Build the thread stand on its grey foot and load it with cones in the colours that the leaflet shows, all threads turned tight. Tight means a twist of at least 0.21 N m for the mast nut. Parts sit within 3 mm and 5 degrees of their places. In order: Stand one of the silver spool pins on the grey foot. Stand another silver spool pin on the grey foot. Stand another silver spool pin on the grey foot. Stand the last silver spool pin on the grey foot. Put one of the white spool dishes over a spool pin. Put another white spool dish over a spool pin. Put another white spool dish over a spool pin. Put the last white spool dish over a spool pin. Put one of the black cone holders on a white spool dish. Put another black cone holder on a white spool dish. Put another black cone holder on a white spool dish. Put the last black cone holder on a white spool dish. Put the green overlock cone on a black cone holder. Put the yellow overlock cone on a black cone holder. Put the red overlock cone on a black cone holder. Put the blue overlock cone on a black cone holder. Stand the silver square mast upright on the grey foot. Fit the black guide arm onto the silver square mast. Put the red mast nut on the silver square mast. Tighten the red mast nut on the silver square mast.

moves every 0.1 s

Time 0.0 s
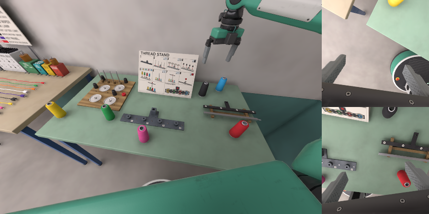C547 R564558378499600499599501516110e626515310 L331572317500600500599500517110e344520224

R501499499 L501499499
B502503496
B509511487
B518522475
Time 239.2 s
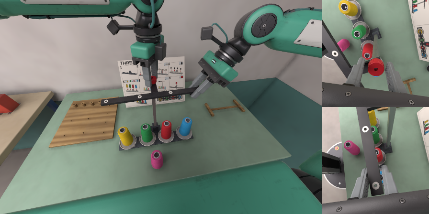C547 R525561324448585491483500599024e640522296 L490555332499600501527499596040e403498300

L499499498500448499500e507480487
L499499499500447499500
L499499499500447499500
L500499499500446499500e511480484
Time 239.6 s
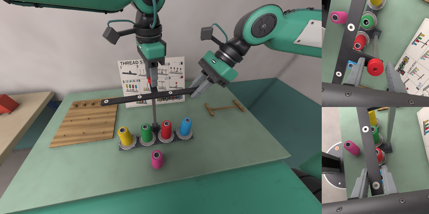C547 R525561324448585491483500599024e640523297 L490555332499600501453499588040e405490294

L499499499501447499500
L499499498501447500500
L499499498500447499500e515479483
L500499499500447499500
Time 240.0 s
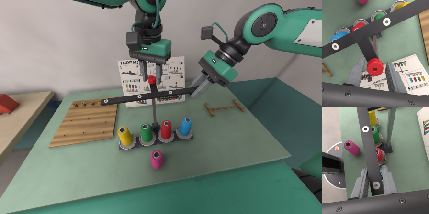C547 R525561324448585491483500599024e640522297 L490555332499600501405499530040e411481286

L499499499500446499500
L499499499501457499500
L499499499501477500500
L499499498500493500500
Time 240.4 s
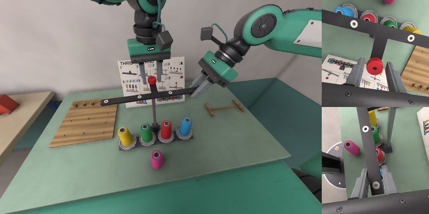C547 R525561324448585491483500599024e640522297 L490555332499600501404500473040e416475280

hold
hold
L499499499500501500460
hold
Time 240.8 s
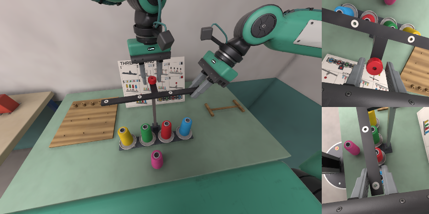C547 R525561324448585491483500599024e640522297 L490555332499600501404499471030e416475280

hold
hold
L499500498500510500500
L499500498500530501500e492511512
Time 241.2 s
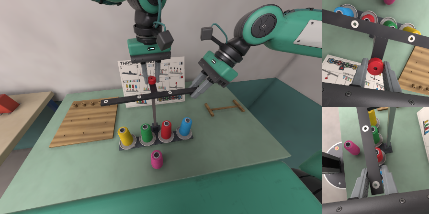C547 R525561324448585491483500599024e640522297 L490555332499600501403499476027e415475281

L499500499500546501500
L499499499500552501500
L499499499500554500500e485522521
L499499498500554500500
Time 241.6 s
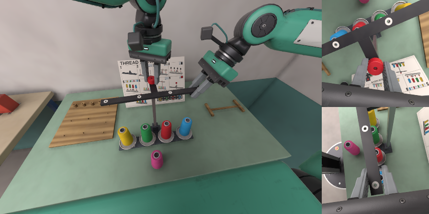C547 R525561324448585491483500599024e640522296 L490555332498600501411498545027e410483288

L499499498500553500500
L499499499499553500500e490522519
L499499499499553500500
L500499498499553500500
